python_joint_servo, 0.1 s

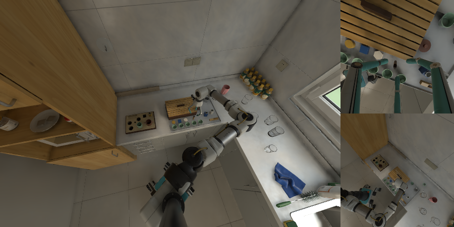R joints 79 108 -89 92 -87 79 -65, 287 -651 110, 0 0 -100, -66 -75 0, 62, tips 0 -38 200, 32 19 199, -33 19 199. Torso joints 365. Base. Head -46 59. Camera 47 -61 1075, 36 -37 -86, -72 -70 0
arm.servo_j([1.384, 1.884, -1.559, 1.599, -1.511, 1.376, -1.135])
arm.gripper.move(0.062)
arm.move_thumb(0.000, -0.038, 0.200)
arm.move_index(0.032, 0.019, 0.199)
arm.move_middle(-0.033, 0.019, 0.199)
torso.move(0.365)
base.move(0.000, 0.000, 0.000)
head.move(-0.799, 1.026)

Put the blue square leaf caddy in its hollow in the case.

arm.servo_j([1.393, 1.948, -1.595, 1.474, -1.477, 1.355, -1.225])
arm.gripper.move(0.063)
arm.move_thumb(0.000, -0.037, 0.200)
torso.move(0.364)
